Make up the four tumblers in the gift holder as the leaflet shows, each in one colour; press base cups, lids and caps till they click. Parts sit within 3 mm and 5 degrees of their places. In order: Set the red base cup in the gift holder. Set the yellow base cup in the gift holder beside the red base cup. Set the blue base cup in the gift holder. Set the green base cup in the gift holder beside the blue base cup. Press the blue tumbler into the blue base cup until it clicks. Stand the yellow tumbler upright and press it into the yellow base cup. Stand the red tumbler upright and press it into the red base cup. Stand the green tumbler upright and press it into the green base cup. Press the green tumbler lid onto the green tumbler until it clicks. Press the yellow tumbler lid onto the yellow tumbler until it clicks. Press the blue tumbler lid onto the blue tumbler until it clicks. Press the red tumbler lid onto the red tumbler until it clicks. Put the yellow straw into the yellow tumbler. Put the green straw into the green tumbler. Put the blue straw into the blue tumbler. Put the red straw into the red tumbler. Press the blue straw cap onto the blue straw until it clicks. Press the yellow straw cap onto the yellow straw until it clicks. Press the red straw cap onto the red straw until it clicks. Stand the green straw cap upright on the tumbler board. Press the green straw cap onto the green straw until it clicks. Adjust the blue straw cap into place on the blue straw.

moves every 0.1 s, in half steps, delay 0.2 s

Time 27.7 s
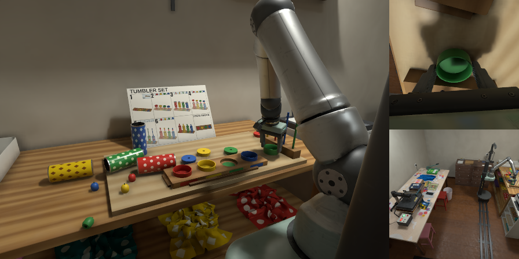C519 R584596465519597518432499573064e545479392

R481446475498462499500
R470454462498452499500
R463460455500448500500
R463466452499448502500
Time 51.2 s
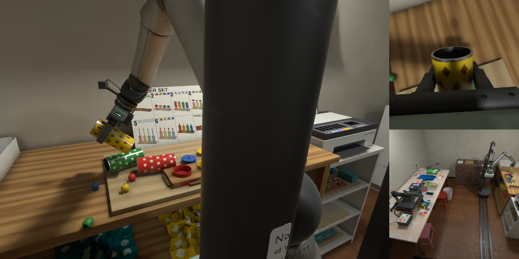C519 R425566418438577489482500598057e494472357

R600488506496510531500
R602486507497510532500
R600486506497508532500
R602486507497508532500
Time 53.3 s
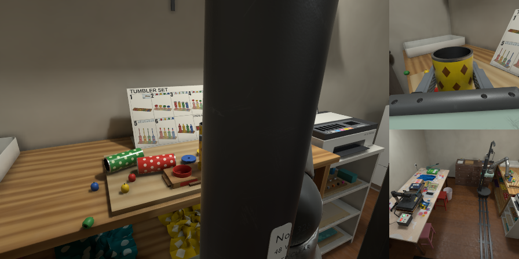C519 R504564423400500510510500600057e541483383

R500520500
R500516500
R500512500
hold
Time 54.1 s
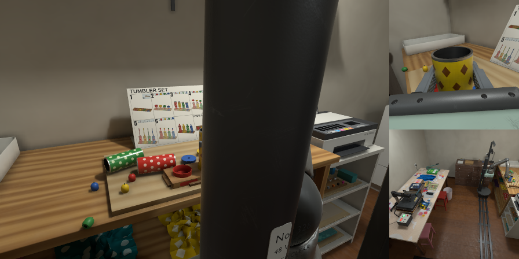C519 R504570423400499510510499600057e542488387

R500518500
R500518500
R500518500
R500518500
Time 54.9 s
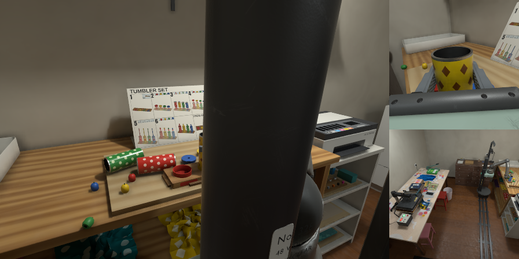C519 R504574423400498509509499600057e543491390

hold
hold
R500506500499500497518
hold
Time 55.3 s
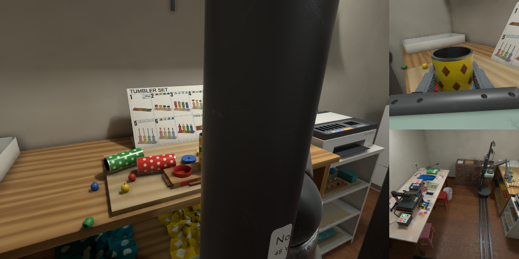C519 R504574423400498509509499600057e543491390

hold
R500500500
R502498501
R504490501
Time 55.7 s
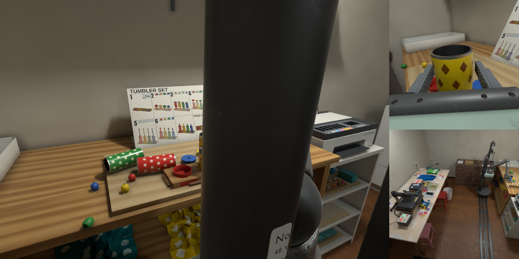C519 R504574423400499509509500600075e543491390

R511478498
R517462497
R521452498e521464463
R523448499e524464458
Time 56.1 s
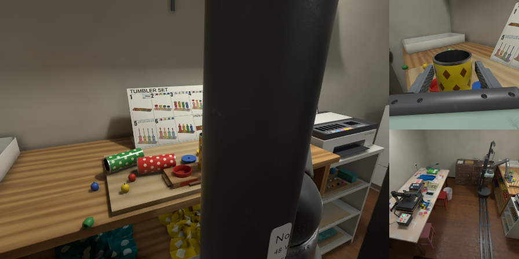C519 R506571423400500509509500600075e543489388

R526448498
R521448498
R518450498499500497500
R496458502497496486500
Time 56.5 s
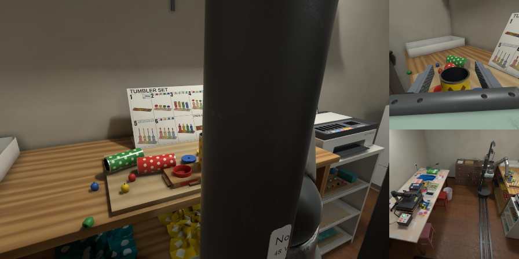C519 R510561423400500509509500600075e546482380

R465470505494488474500
R432498507490482462500
R414526508491480453500
R407540511494480449500
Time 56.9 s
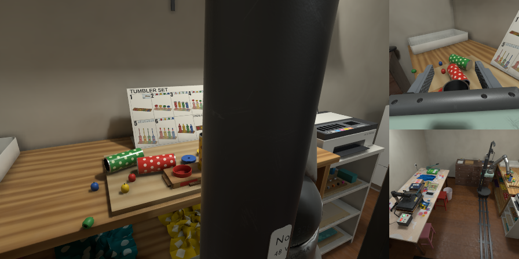C519 R507552423401514503503502600075e542474371

R407542511494480449500
R410542511495478451500
R413542510498476450500
R416544510501476450500
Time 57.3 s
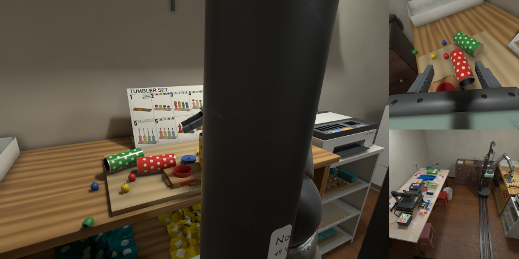C519 R489559425412546488491509599075e528470368

R421548509501476452500
R432556507502476455500
R447562502504478459500
R471550497504488476500
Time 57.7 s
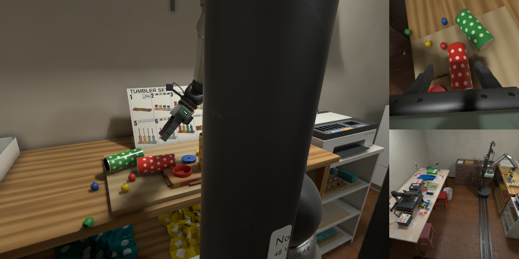C519 R469570428443577472475517595075e514473370

R493532495503496492500
R504514498
R500506500
hold
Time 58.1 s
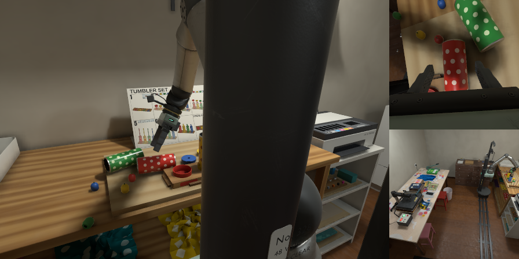C519 R464580427458585469470519594075e504478373

hold
R501518496
R503540492497502501500
R502556490
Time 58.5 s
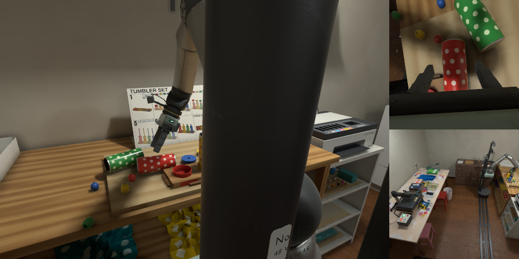C519 R463581427458585470470518594075e504478373

R504558488
R502550490
R502536494
R502520497
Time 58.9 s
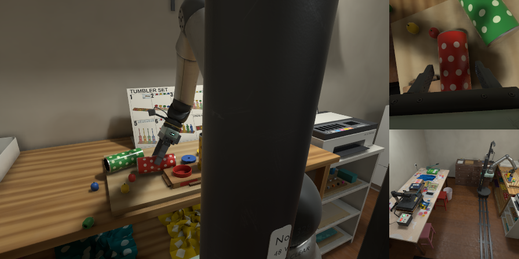C519 R464593425457585469471520594075e503482377

hold
hold
hold
R500500500500500500460
R500500500500500500460
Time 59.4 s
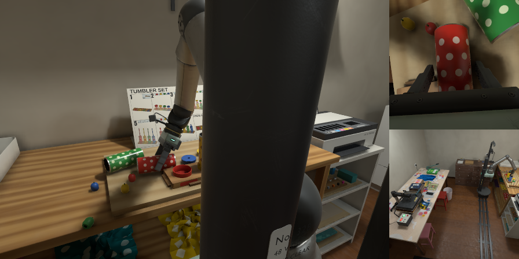C519 R464596424457585469471520594075e503484379

R500500500500500500460
R500500500500500500490
R499494502500500500490
R499484502500500500490
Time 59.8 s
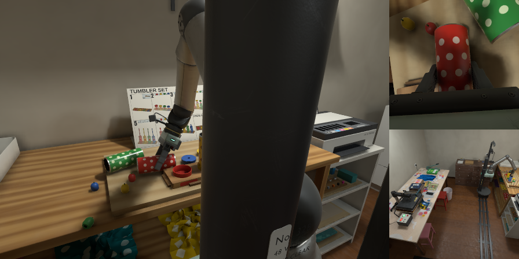C519 R464596424457585469471520594057e502484379

R499472504502498497500
R503460507505496489500
R507458505510492478500
R516462499517486465500
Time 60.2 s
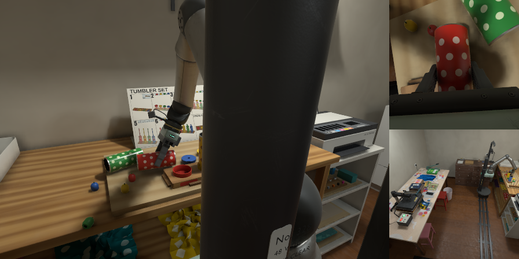C519 R464593425458586469471519594057e502482377

R523468494521484459500
R527470492524486455500
R532472488524486455500
R534472487524486455500
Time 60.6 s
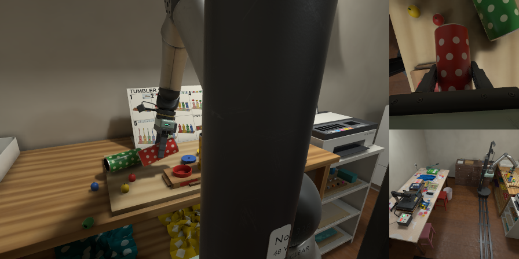C519 R468584425486597479466515593057e497476367

R534474487525486457500
R534474487525486457500
R535474485525488457500
R535474485527490458500
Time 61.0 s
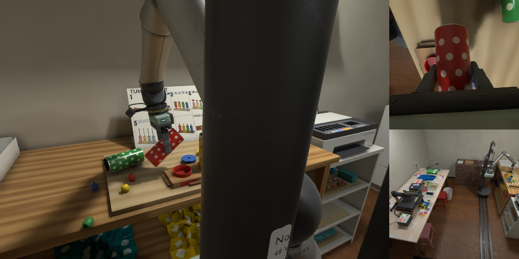C519 R476578422521598498460510591057e491472354

R533472484527490458500e465498442
R533472484528490456500
R534474482528490456500
R534476482530490457500
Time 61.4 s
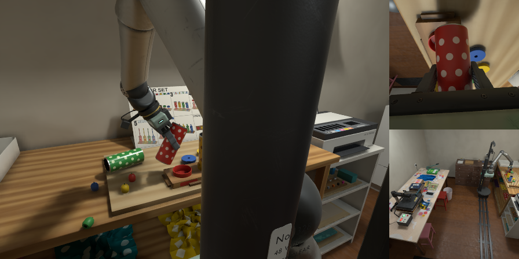C519 R483572418549585519456505589057e485470341

R531484483530492460500
R525500485528492463500
R516514491519494472500
R508522496
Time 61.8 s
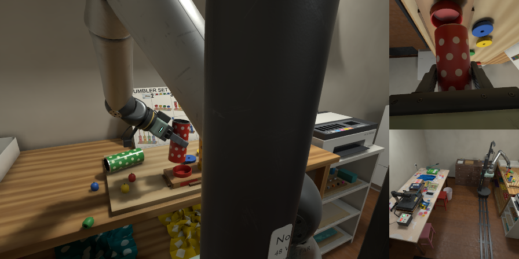C519 R489568415568563538451501587057e476472330

R503518499
R500508500
hold
hold
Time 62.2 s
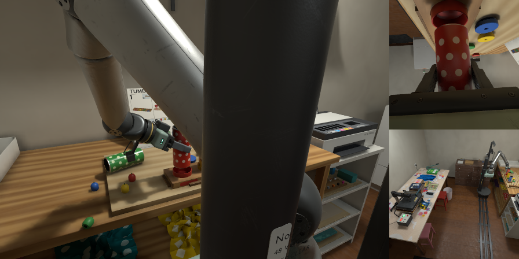C519 R492572414574550544449500586057e467478327

hold
R501508498
R503518499501500498500
R503522499
R500520500
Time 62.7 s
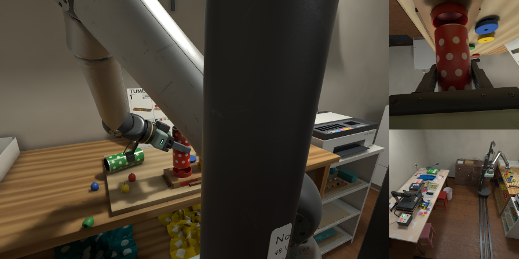C519 R492573414574551544449500586057e467479327

R500514500
R498510499
hold
R500502500
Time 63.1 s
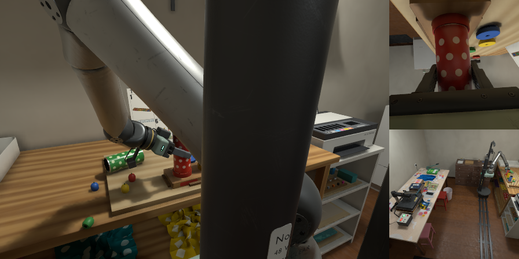C519 R492577414575550544449500586057e464482328

hold
hold
R500508500
R502518501
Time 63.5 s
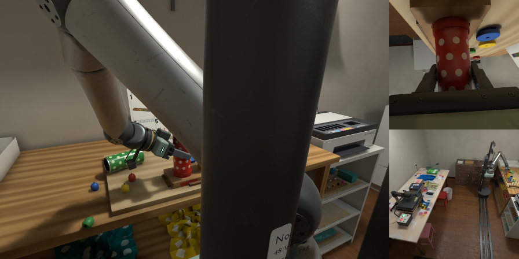C519 R492578414574550544449500586057e463482328

R503522502
R504520501
R503520499
R503524502
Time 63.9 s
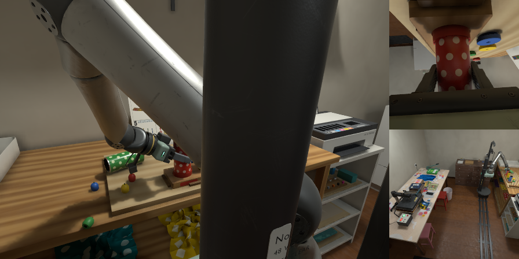C519 R492582414574550544449500586057e461485329

R503524502
hold
R502514501
R500506500
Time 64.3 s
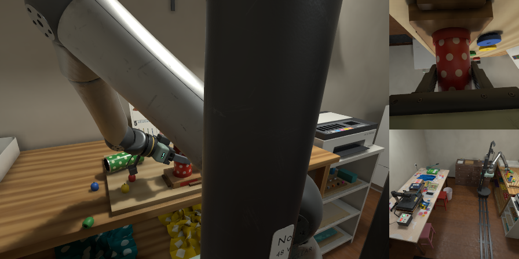C519 R492582414575549545449500586057e459486329

R498496499
R497488498
hold
hold
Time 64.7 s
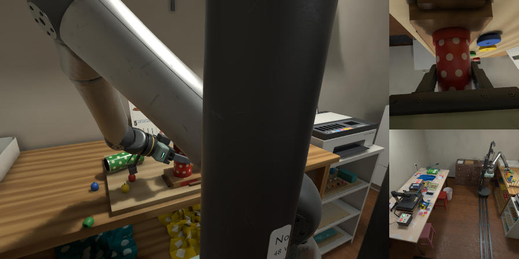C519 R492582414575550545449500586057e460486329

R498498499
hold
hold
R500508500
R500514500
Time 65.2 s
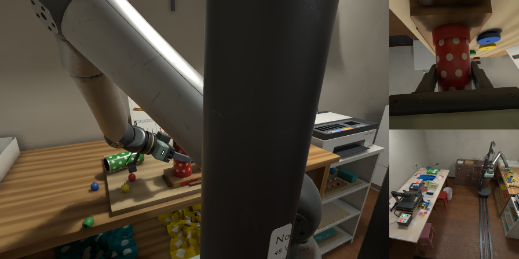C519 R492580414575550545449500586057e461484328

R500510500
hold
hold
R500504500499500502518
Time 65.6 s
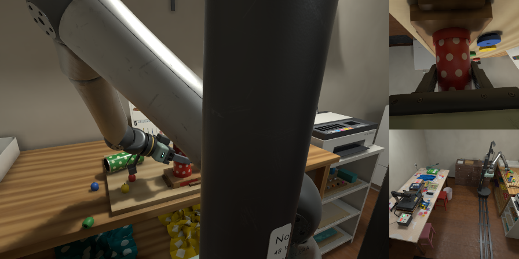C519 R492582414575549545449500586057e460486329

hold
R500504500
hold
R497496498
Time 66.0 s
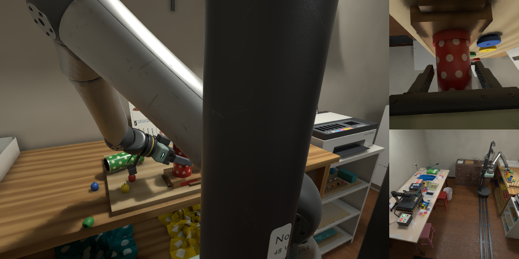C519 R492583414575550544449500586075e460486329

R490490493
R479482488
R471472482
R459466482499500502500
R446464487498498503500
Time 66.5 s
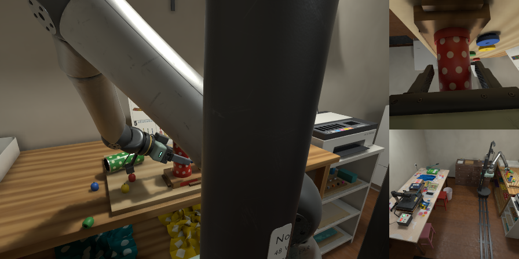C519 R490580413574550544449500586075e461484328

R430470500498494503500
R416480520497492505500
R408492534495492507500
R408500541495492507500
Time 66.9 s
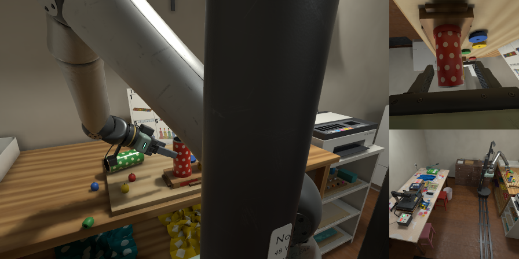C519 R480574410573552545448500585075e464481324

R407502543495490507500
R408504546495490507500
R408506546495490507500
R408510546495490507500
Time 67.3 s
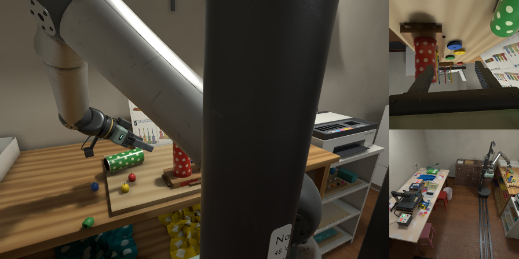C519 R457572419567557548442500581075e460486330

R417520542495492507500
R432536535495492507500
R454540524497494505500
R479534510
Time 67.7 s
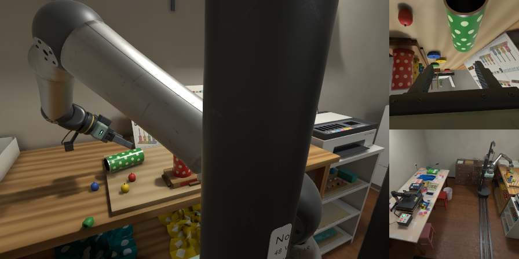C519 R437574428561562550436500577075e453496338

R496522502
hold
hold
hold
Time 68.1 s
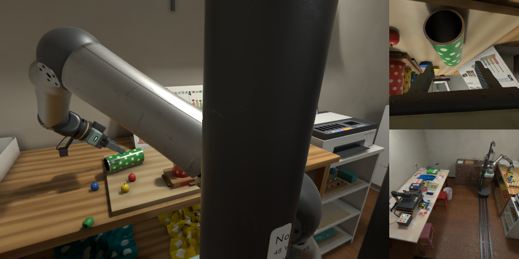C519 R431581432558564550435500576075e450503342

R508510496500498500500
R515522493
R511534495
R506546499500498500500
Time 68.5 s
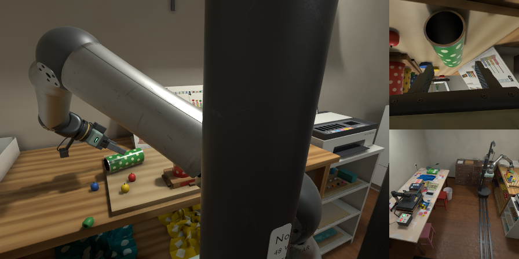C519 R432583431558564551434500575075e450502341

R500552500
R500548500
R500536500
R500524500
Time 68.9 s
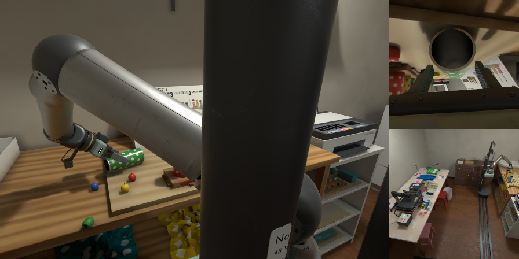C519 R433592431557564551433500574075e448506341

hold
hold
hold
R500500500
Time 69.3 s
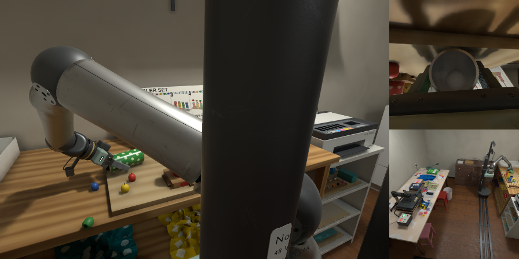C519 R433598431557564551433500574075e447510342

R500500500500500500460
R500500500500500500460
R500500500500500500460
R500500500500500500490
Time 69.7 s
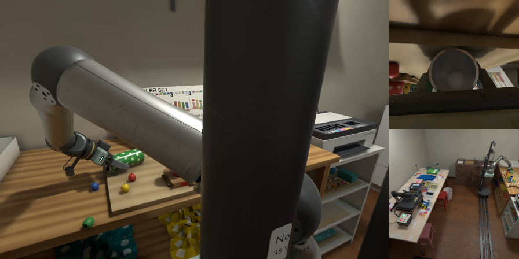C519 R433598431557564551433500574057e447509342

R500498500500500500490
R500490500500500500490e507490505
R500476500499500502500
R503454499495494507500
R506436495489486512500
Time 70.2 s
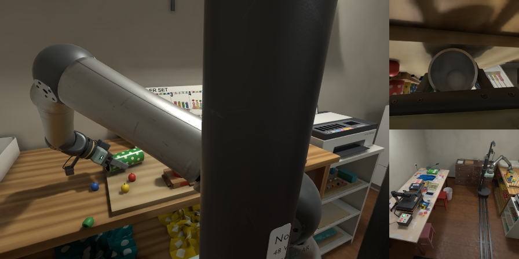C519 R433597431557564551433500574057e447509342

R517426490480478518500
R529424486471472524500
R539424483469468524500
R542426478465466522500
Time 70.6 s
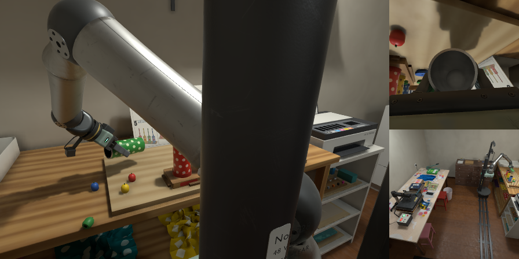C519 R436582429542576549424500565057e457493341

R543428476464468521500
R545428477463468518500
R546428476463468515500
R544430475462468513500
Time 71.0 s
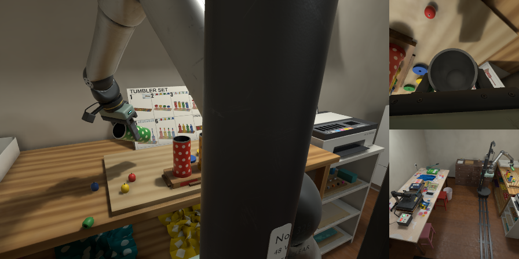C519 R445566424516593534410500544057e484471343

R536442479469474510500
R525460485477482506500
R513480492487492501500
hold
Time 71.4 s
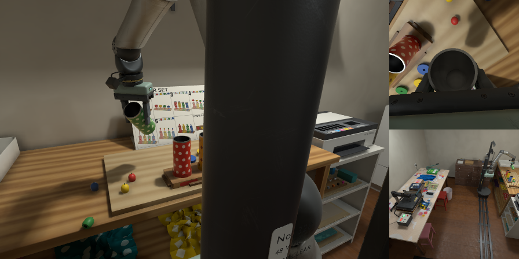C519 R454552419502599512403499523057e502463343

hold
hold
hold
hold
B500496500
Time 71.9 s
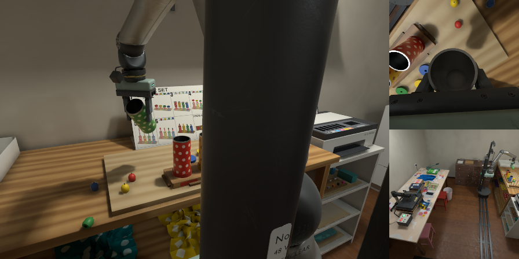C519 R455551419502600509402500521057e503463344

B500487500
B500474500
R503498502 B500461500
B500450500
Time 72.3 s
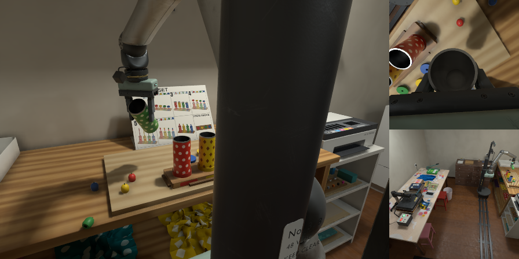C519 R458551420502600509402500521057e505463344

B500443500
B500440500
B500440500
B500443500
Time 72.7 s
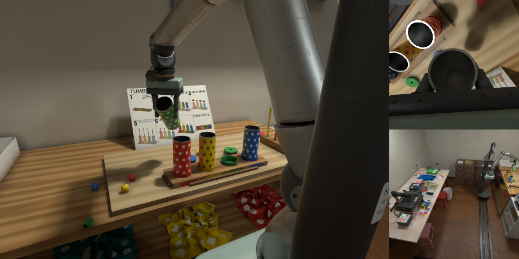C519 R479551430502600509402500521057e524463353

B500450500
B500459500
B500471500
B500484500
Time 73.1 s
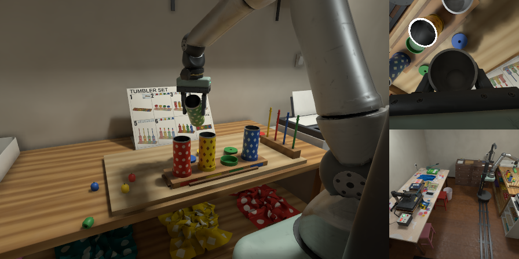C519 R501551440501600509402500521057e547463364

hold
hold
hold
hold
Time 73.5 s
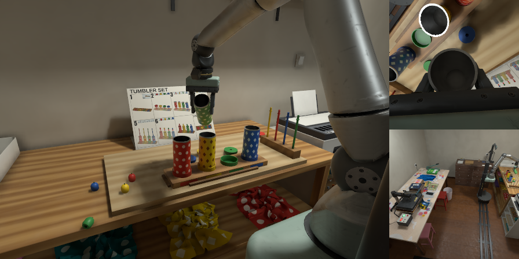C519 R507551442501600509402500521057e555463367

hold
hold
R509504494493494503500
R520508489483486503500
R533514484473478503500
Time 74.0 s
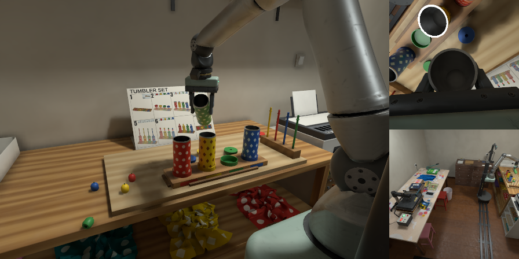C519 R506551442502600509402500521057e555463367

R543518476466472503500
R550520474463470501500
R551520475461470497500
R550522476462468495500
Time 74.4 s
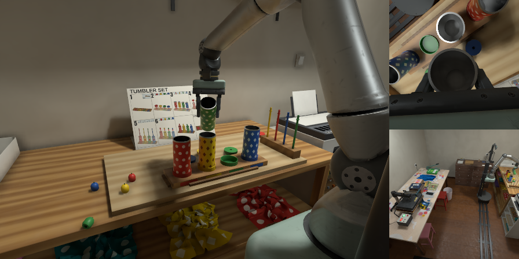C519 R513554438499599490400499505057e557464371

R550522476463468494500
R550524476462468491500
R551528479462470488500
R543532484466472489500
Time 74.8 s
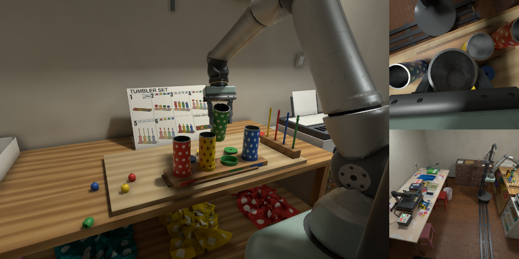C519 R525559433507592462402500481057e556468381

R531536487472476488500
R515534493483486493500
R504526498
R503512499
